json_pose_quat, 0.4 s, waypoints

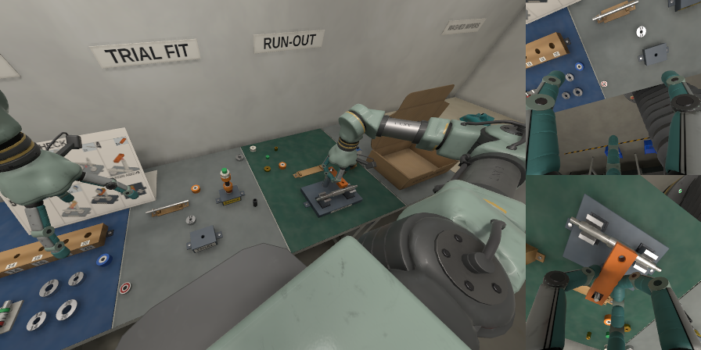R 316 -528 116, -2 -4 -100, 22 97 -4, 20, tips 0 -28 145, 6 12 139, -5 12 139. L 456 151 292, 0 0 -100, 0 -100 0, 142, tips 0 82 147, 71 -41 147, -71 -41 147. Base. Camera 91 -46 615, 57 -38 -73, -55 -83 0
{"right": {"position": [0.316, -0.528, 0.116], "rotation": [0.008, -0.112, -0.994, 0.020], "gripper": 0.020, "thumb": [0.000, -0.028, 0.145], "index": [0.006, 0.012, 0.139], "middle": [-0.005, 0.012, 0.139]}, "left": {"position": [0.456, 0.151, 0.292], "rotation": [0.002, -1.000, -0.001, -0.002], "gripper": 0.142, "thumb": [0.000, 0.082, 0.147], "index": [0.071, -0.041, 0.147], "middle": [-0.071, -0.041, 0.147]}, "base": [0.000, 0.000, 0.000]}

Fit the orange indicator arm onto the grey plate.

{"right": {"position": [0.317, -0.528, 0.109], "gripper": 0.005, "thumb": [0.000, 0.004, 0.128], "index": [-0.011, -0.006, 0.124], "middle": [0.011, -0.006, 0.123]}, "left": {"rotation": [0.002, -1.000, -0.001, -0.001]}}
